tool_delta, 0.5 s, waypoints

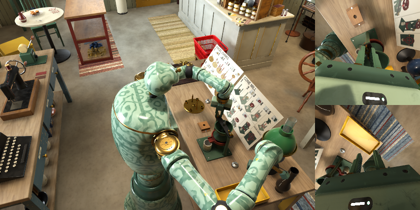R 379 900 448, -1 100 0, -41 0 -91, 34. L 328 953 886, -1 100 -1, 93 0 -36, 16. Base. Camera 1174, -3 69 72, 100 4 0

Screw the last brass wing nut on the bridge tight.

R500500500 L500500500500499546484 B500500500
